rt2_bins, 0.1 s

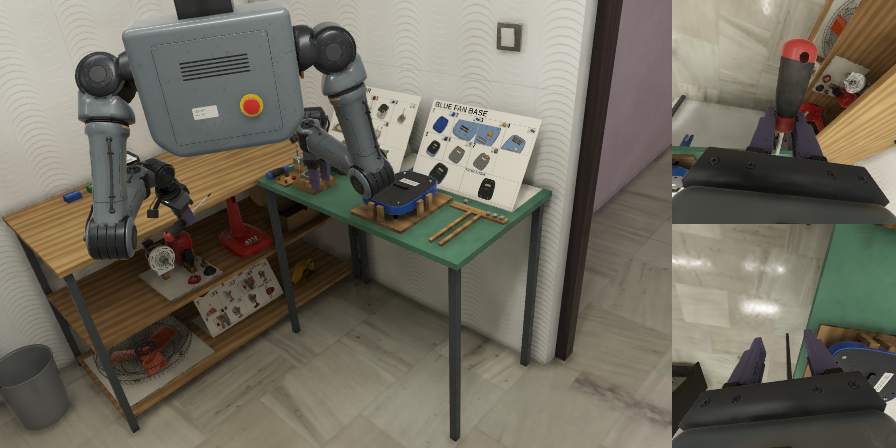R 373 -204 163, 0 1 -100, 82 -57 0, 55. L 312 223 144, 37 -11 -92, 67 72 19, 27. Base. Camera -1214 -107 933, 86 -7 -51, -14 -98 -11

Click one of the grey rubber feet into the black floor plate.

0 127 112 126 128 128 128 174 128 128 128 128 128 128 255 128 128 128
